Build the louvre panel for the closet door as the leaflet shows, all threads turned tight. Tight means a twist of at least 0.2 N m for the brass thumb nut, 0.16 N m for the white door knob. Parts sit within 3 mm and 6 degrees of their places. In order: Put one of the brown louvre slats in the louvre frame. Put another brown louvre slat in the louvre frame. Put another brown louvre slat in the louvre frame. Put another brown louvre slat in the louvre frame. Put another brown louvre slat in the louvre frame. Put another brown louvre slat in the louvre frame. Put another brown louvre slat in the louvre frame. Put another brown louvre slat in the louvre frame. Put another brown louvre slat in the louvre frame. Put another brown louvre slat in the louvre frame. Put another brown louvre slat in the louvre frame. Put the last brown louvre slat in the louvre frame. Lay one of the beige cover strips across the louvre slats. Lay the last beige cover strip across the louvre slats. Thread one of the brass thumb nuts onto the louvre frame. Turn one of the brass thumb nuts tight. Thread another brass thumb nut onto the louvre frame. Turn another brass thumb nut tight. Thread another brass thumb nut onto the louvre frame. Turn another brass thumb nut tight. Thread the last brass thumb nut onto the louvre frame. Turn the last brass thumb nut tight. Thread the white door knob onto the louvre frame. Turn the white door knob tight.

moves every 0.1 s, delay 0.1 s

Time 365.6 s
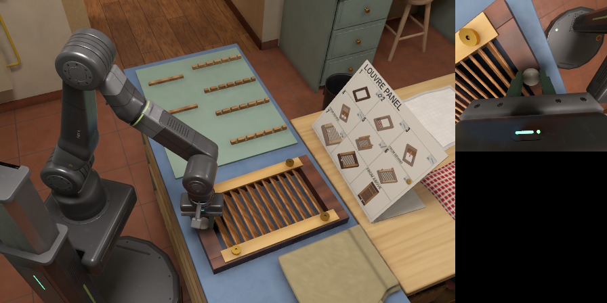C550 R483764407500600500401500511032e425638433

R498501501500555500500
R499501501500555501500
R499501501500556500500
R499501501500552500510
R499501501500535500508
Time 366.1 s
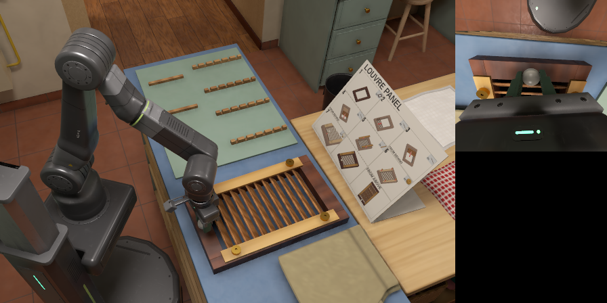C550 R483764407500600500458500591032e424638433

R499501501500517500500
R499501501500507500500
hold
hold
hold
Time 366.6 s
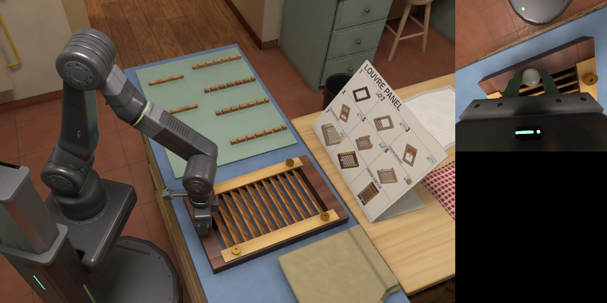C550 R483765408500600500491500600040e425638433

hold
hold
R499500500500478500500
R499500500500456500500
R499499501500447500500
R500499501500447500500
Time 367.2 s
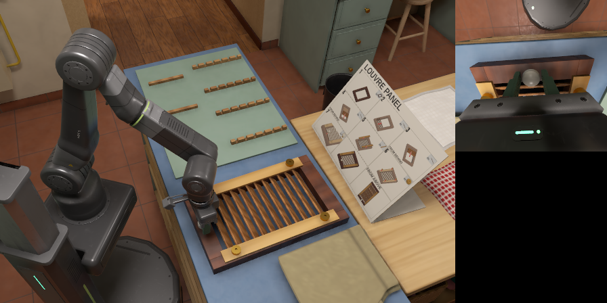C550 R483765407500600500451500587040e425638433

R500500501500447500500
R499500500500447500500
R499499500500447500500
R499499501500447500500
R499500501500447500500
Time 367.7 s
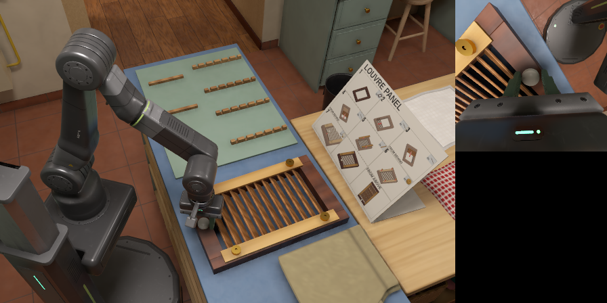C550 R483765407500600500400500506040e425638433

R499500501500447500500
R500499500500447500500
R500499500500447500500
R499500501500447500500
R499500501500447500500
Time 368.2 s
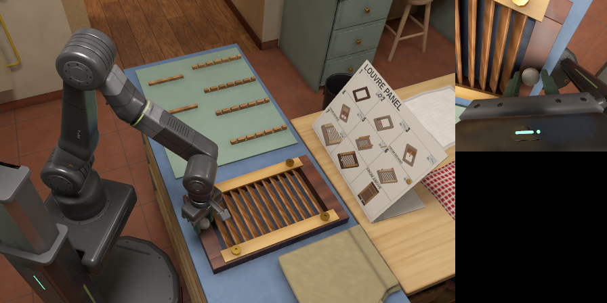C550 R483765407500600500441500419040e425638433

R499499501500447500500
R499499500500447500500
R499500500500447500500
R500500501500447500500
R500499501500447500500
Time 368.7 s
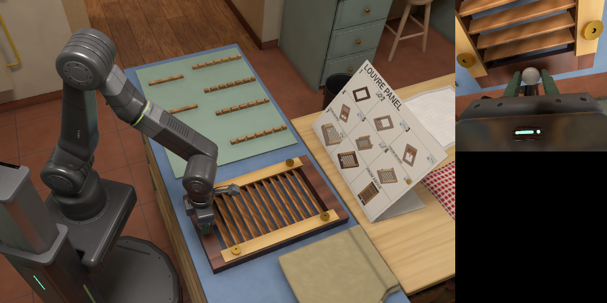C550 R483765407500600500536500407040e425638433

R499499501500447500500
R499500500500447500500
R499500501500447499500
R500499501500447499500
R499499501500447500500
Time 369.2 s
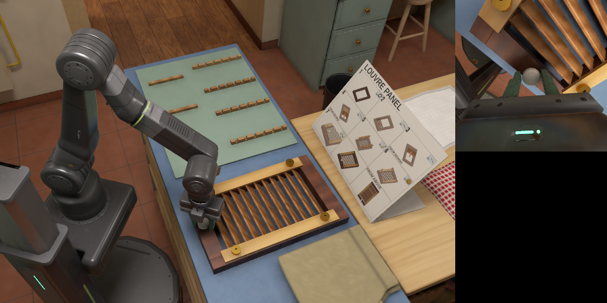C550 R483765408500600500598500479040e425638433

R499500500500447500500
R499500500500451500488
R499499501500467500500
R500499501500484500500
R500499501500494499500
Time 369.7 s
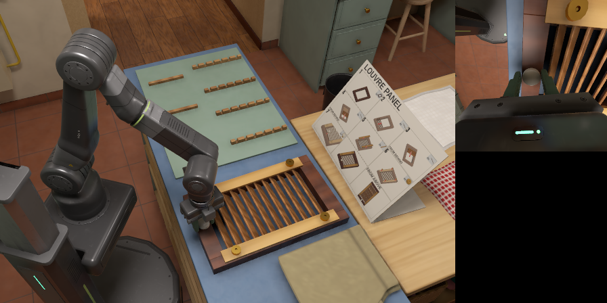C550 R483765408500600500583500556033e425638433

hold
hold
R499500500500500500494
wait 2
R499500500500522500500
R499500500500545500500
R499500500500553500500
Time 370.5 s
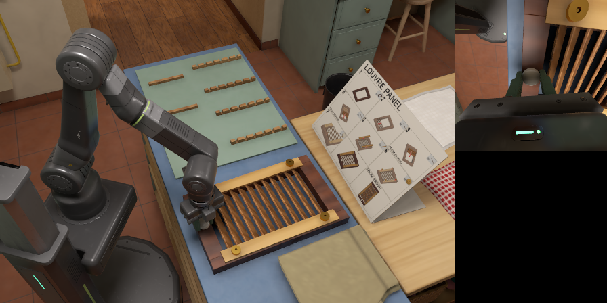C550 R483765408500600500588500547032e425638433

R499500500499553500500
R499500500499553500500
R499500500500553500500
R499500500500553500500
R499500500500553500500
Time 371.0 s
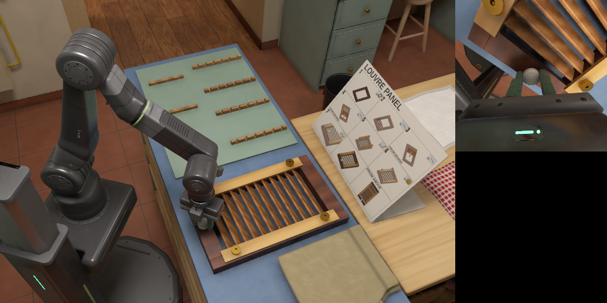C550 R483765408500600500588500452032e425638433

R499500500500553500500
R499500500500553500500
R499500501500553500500
R499500501500554500500
R499500501500554500500
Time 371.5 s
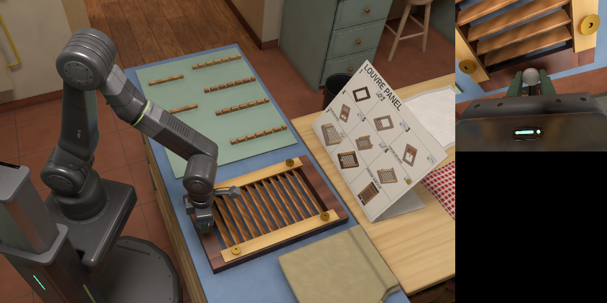C550 R483765407500600500507500400032e425638433

R499500501500553500500
R499500501500553500500
R499500501500553500500
R499500501500553500500
R499500501500553500500
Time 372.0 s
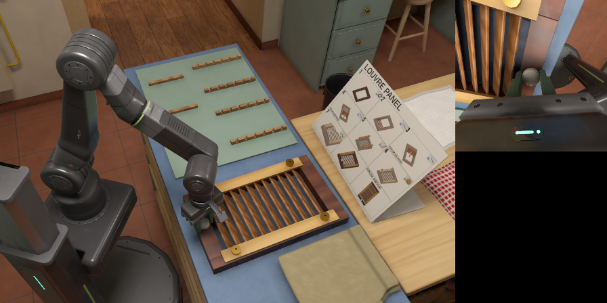C550 R483765407500600500420500440032e425638433

R499500501500553500500
R499500501500553500500
R499500501500554500500
R499500501500554500500
R499500501500553500500
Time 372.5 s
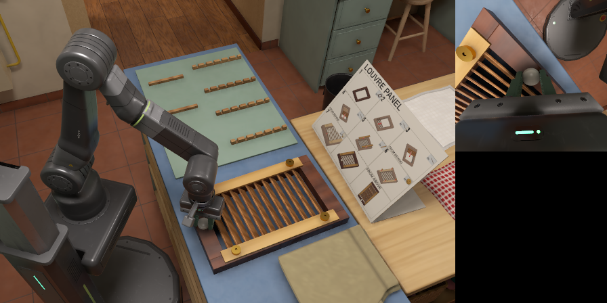C550 R483765407500600500403500525032e425638433

R499500501500553500500
R499500501500553500500
R499500501500550500510
R499500501500534500508
R499500501500516500500
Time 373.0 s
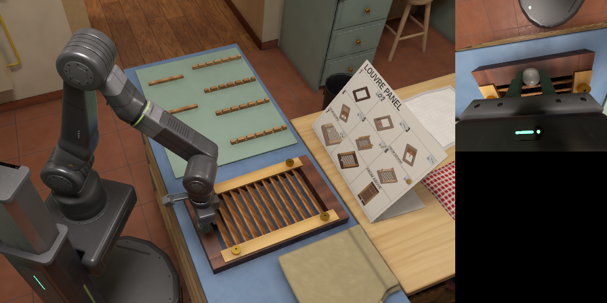C550 R483765407500600500477500597032e425638433

R499500501500506500500
hold
R500499500
hold
hold
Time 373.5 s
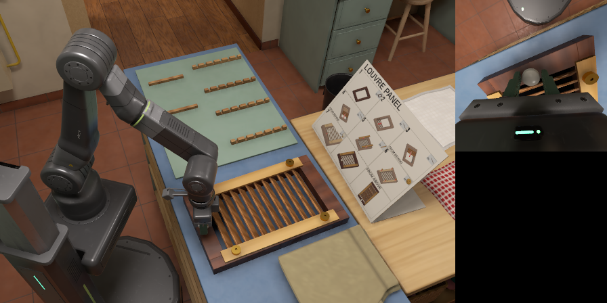C550 R483765408500600500492500600040e425638433

hold
R499499501500478500500
R499499501500455500500
R499500501500447500500
R499500501500447500500
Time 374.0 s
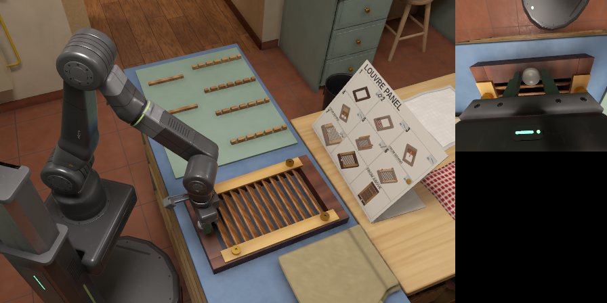C550 R483765407500600500452500588040e425638433

R499500501500447500500
R499499500500447500500
R499499500500447500500
R500499500500447500500
R500500501500447500500
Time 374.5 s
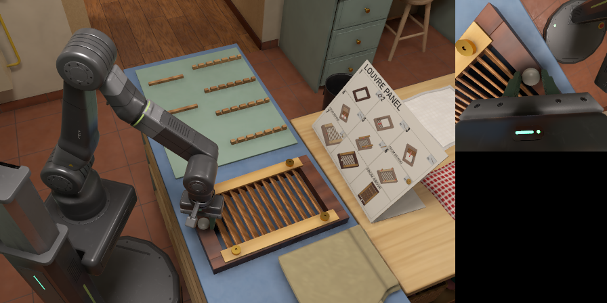C550 R483765407500600500400500507040e425638433

R499500501500447500500
R499499501500447500500
R499499500500447500500
R499500500500447500500
R499500501500447500500
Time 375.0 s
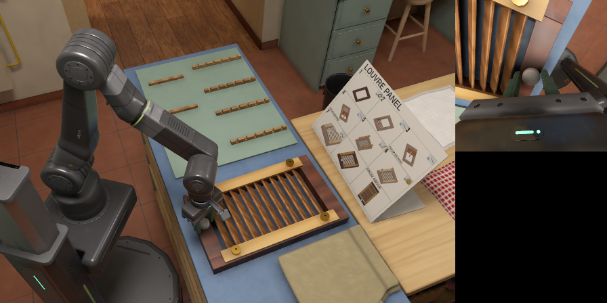C550 R483765407500600500440500420040e425638433

R499499501500447500500
R499499501500447500500
R499500500500447500500
R500500500500447500500
R500499501500447500500
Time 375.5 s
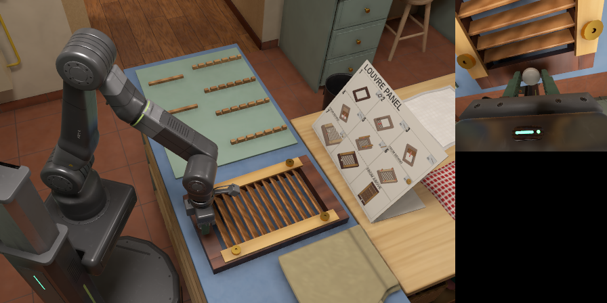C550 R483765407500600500535500406040e425638433

R499499501500447500500
R499499501500447500500
R499500500500448500500
R499500501500447500500
R499500501500447500500
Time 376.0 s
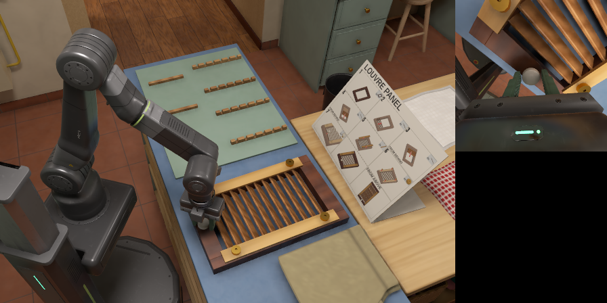C550 R483765407500600500597500478040e425638433

R499499501500447499500
R499499500500450499487
R499499500500466500500
R500500501500484500500
R500500501
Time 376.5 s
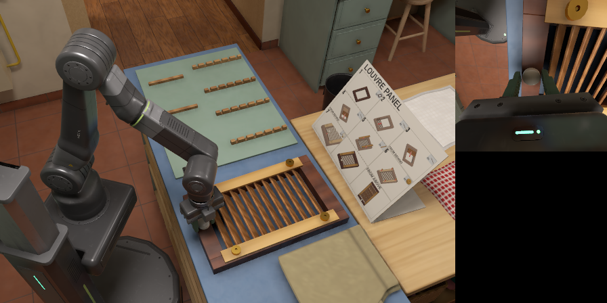C550 R483765407500600500585500553040e425638433

R499500501500499500500
hold
R499500501500500500494
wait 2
R499500501500522500500
R499500501500544500500
R499500501500552500500
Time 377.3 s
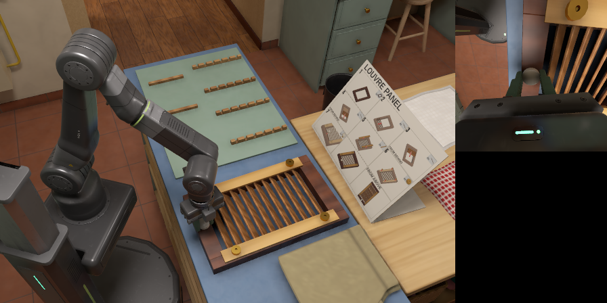C550 R483765407500600500584500554032e425638433

R499500501500553500500
R499500501500553500500
R499500501500553500500
R499500501500553500500
R499500501500553500500
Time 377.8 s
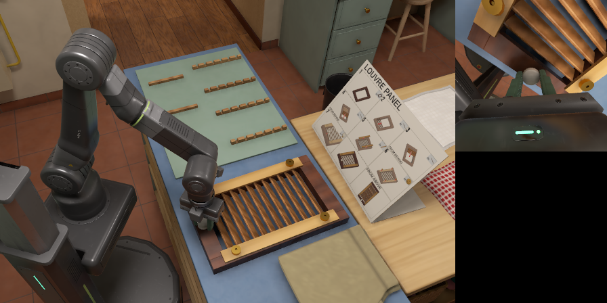C550 R483765407500600500587500451032e425638433

R499500501500553500500
R499500501500553500500
R499500501500553501500
R499500501500553501500
R499500501500553500500
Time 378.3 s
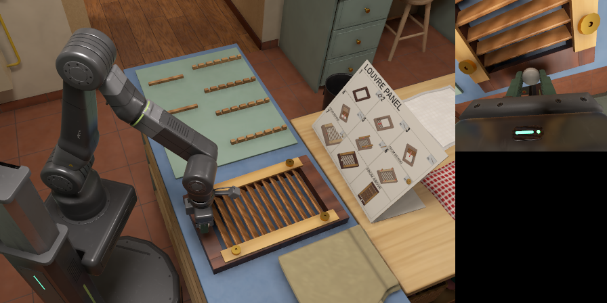C550 R483765407500600500506500400032e425638433

R499500501500553500500
R499500501500553500500
R499500500500553500500
R499500500500553500500
R499500500500554500500
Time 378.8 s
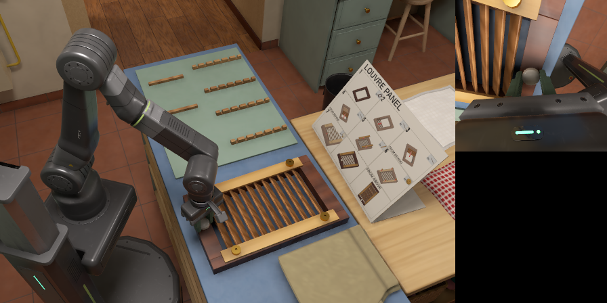C550 R483765408500600500420500440032e425639433

R499500501500553500500
R499500501499553500500
R499500501500553500500
R499500500500553500500
R499500500500553500500
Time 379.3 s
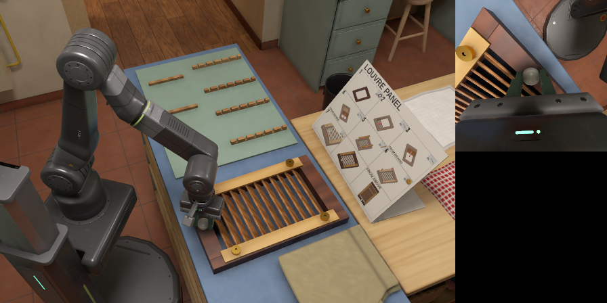C550 R483765408500600500403500526032e425638433

R499500500500553500500
R499500501500553500500
R499500501500550500510
R499500501500534500508
R499500501500516500500
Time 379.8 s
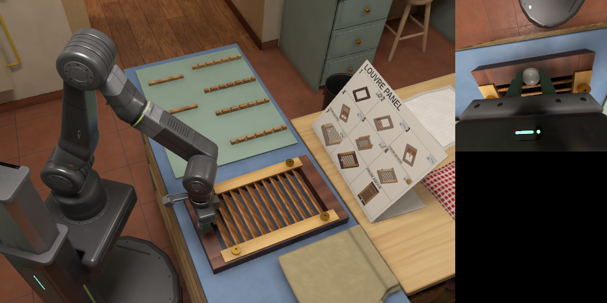C550 R483765407500600500477500597032e425638433

R499500501500506500500
hold
hold
hold
hold
R499499500500477500500
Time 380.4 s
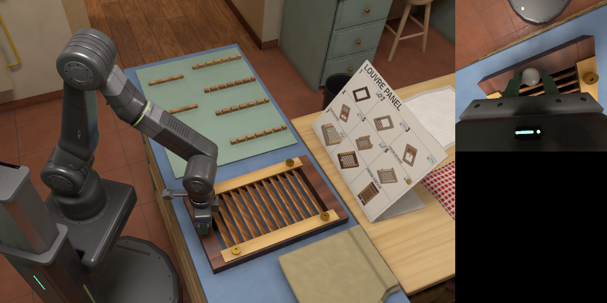C550 R483765408500600500492500600040e425638433

R499499500500455500500
R499499501500448500500
R499500501500447500500
R499500501500447500500
R499500500500447500500
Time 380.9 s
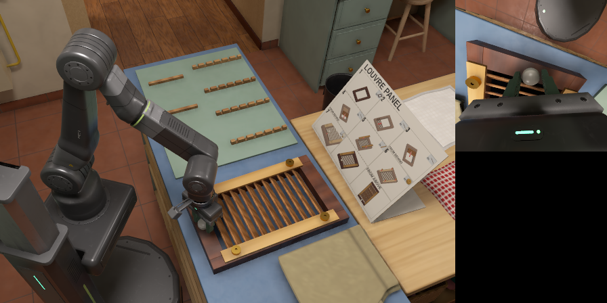C550 R483765408500600500421500562040e425638433

R500499500500447500500
R500499501500447500500
R499499501500447500500
R499500501500447500500
R499500500500447500500
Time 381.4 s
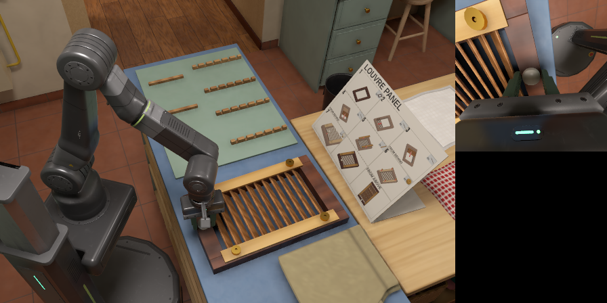C550 R483765408500600500405500467040e425639433

R499500500500447500500
R499499500500447500500
R499499501500447500500
R499499501500447500500
R499500501500447500500
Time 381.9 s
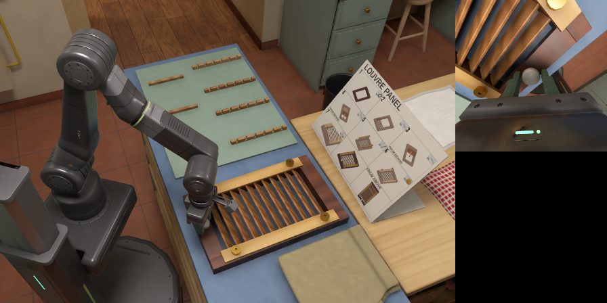C550 R483765407500600500476500403040e425639433

R499500501500447500500
R500499501500447500500
R500499500500447500500
R499499500500447500500
R499500501500447500500
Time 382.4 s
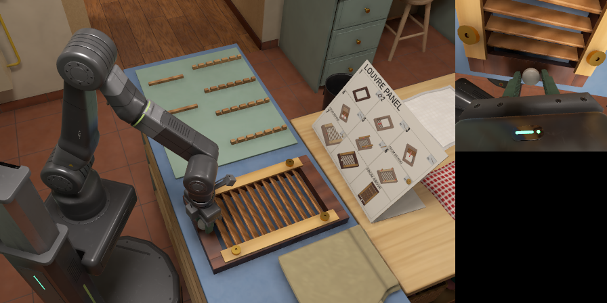C550 R483765407500600500569500427040e425639433

R499500501500447500500
R499500501500447500500
R499499500500447499500
R499499500500447499500
R499499501500451500487
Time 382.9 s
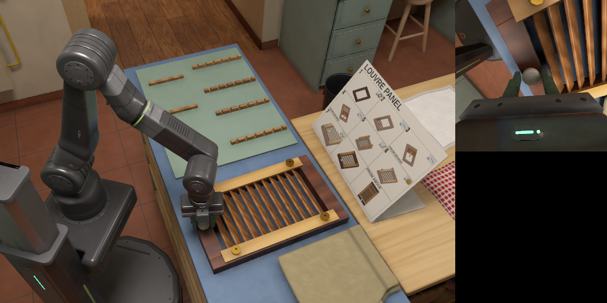C550 R483765407500600500598500518040e425638433

R500500501500467500500
R500500501500484500500
R499499500500494500500
hold
hold
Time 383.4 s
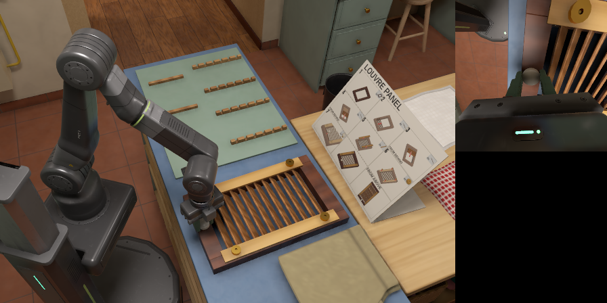C550 R483765408500600500582500557032e425639433

R499499501500501500494
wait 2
R499500500500522500500
R499500500500544500500
R499500500500552500500
R499500500500553500500
R499500500500553500500
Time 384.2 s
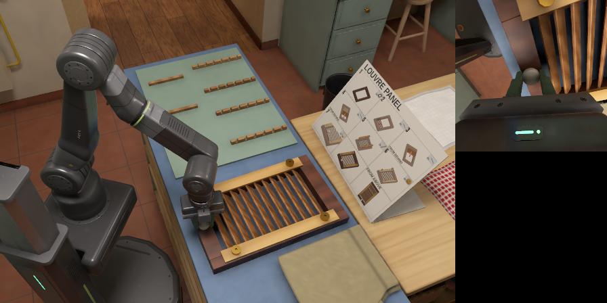C550 R483765408500600500600500509032e425638433

R499500500499553500500
R499500500499553500500
R499499501500553500500
R499500501500553500500
R499500500500553500500
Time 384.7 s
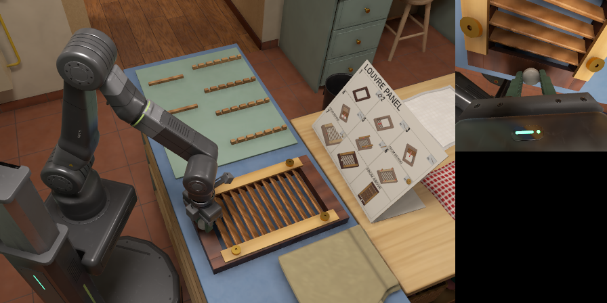C550 R483765408500600500562500421032e425638433

R499500500500553500500
R499500500500553500500
R499500501500553500500
R499500501500553500500
R499500501500553500500
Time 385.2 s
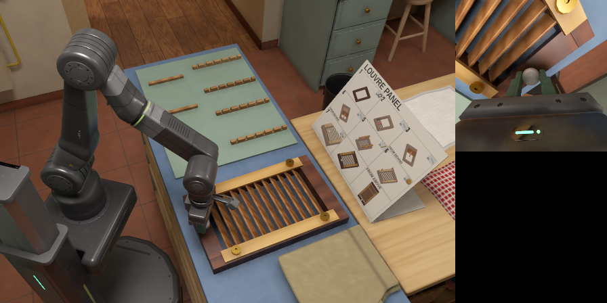C550 R483765407500600500477500403032e425639433

R499500501500553500500
R499499501500553500500
R499499501500553500500
R499499501500553500500
R499500501500554500500
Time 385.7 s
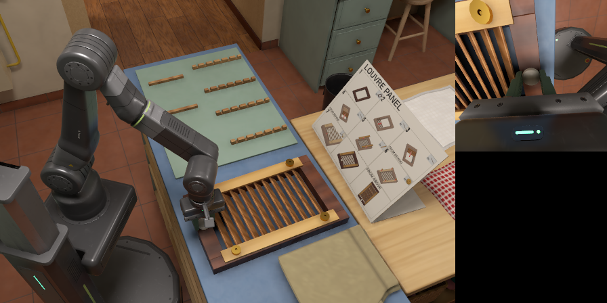C550 R483765407500600500403500476032e425639433

R499500501500554500500
R499500501500553500500
R499500501500553500500
R499499501500553500500
R499499501500553500500
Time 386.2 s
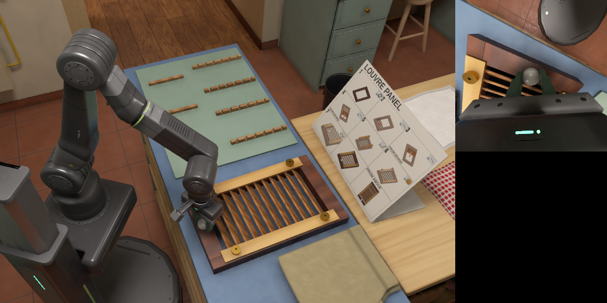C550 R483765407500600500427500569032e425639433

R499500501500550500510
R499499501500534500508
R499499501500516500500
R499499501500505500500
hold
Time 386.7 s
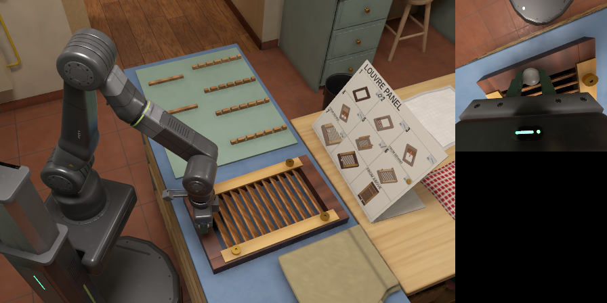C550 R483765407500600500490500600032e425638433

hold
R500500500
hold
hold
hold
R499499501500479500500
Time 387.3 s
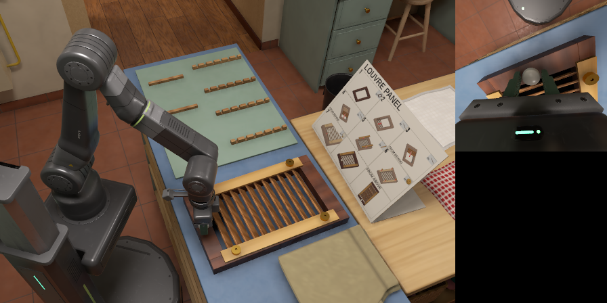C550 R483765407500600500491500600040e425639433

R499499501500457500500
R499500501500449500500
R499500501500449500500
R499500500500449500500
R499499500500449500500
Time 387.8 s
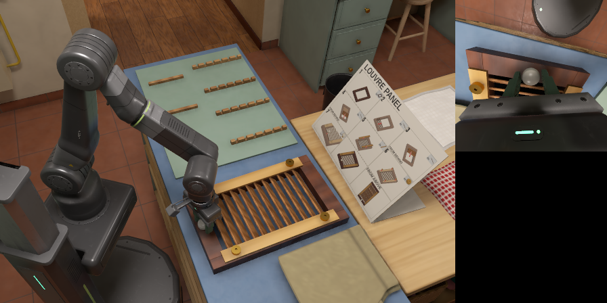C550 R483765408500600500429500571040e425639433

R499499501500449500500
R499499501500449500500
R499500501500449500500
R500500500500449500500
R500500500500449500500
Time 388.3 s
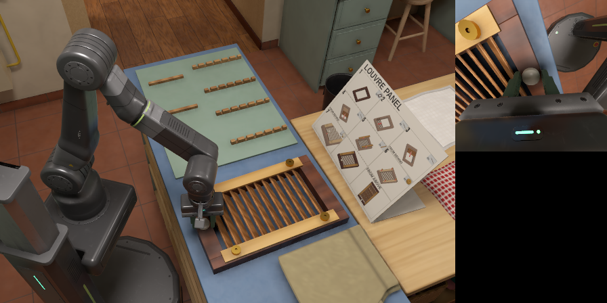C550 R483765408500600500402500483040e425639433

R499499500500449500500
R499499501500449500500
R499499501500449500500
R499500501500448500500
R499500501500448500500
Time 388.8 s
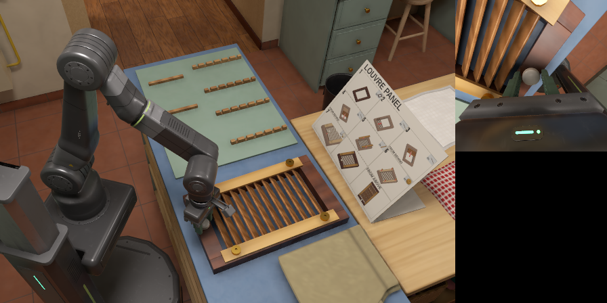C550 R483765407500600500449500414040e425639433

R499500500500449500500
R499499500500449500500
R500499501500449500500
R500499501500449500500
R499500501500449500500
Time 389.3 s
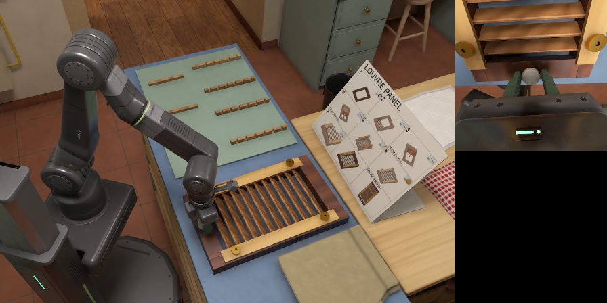C550 R483765407500600500551500414040e425639433

R499500500500449500500
R499499500500449499500
R499499501500452499500
R499500501500466500500
R500500501500482500487
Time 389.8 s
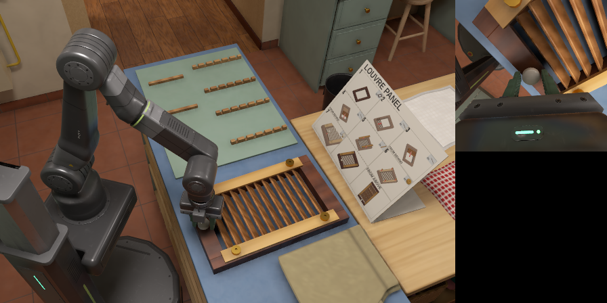C550 R483765407500600500600500491040e425638433

R500499500500492500500
hold
R499499501500499500500
hold
R499499501500500500494
